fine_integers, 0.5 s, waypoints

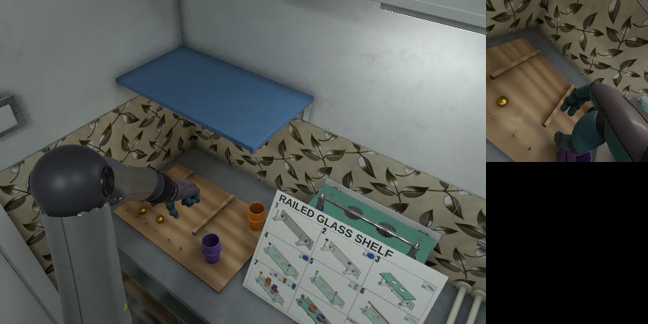R 481 264 1014, 0 -2 -100, 99 16 0, 34, tips 15 22 124, 24 71 125, 6 71 125, -10 40 66, -21 39 60. Base. Camera 24 -288 1834, 59 44 -68, 60 -80 0
48075,26395,101402,20320,23794,-213,3411,1463,2201,12417,2406,7091,12539,617,7132,12493,-975,4026,6624,-2106,3944,5965,0,0,0

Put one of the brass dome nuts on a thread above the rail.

48466,38081,91609,18611,25262,-26,3415,1475,2180,12419,2404,7097,12537,614,7137,12490,-977,4026,6622,-2175,3950,5923,-2,9,0
